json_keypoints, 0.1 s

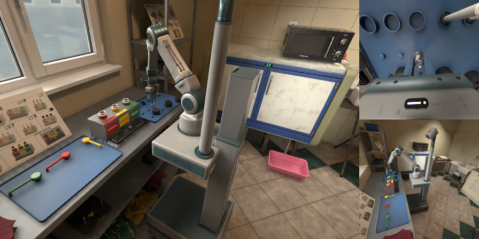R 504 -226 857, 0 0 -100, 6 -100 0, 23. Base. Camera -289 777 1483, 41 -74 -52, -86 -51 5
{"arm": {"points": [503.7, -225.8, 977.1, 502.6, -204.0, 857.1, 505.1, -247.1, 857.0]}, "base": [0.0, 0.0, 0.000]}

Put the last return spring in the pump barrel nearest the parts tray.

{"arm": {"points": [504.0, -221.9, 1002.0, 503.6, -211.6, 882.0, 504.8, -231.6, 882.0]}, "base": [0.1, 0.1, 0.000]}
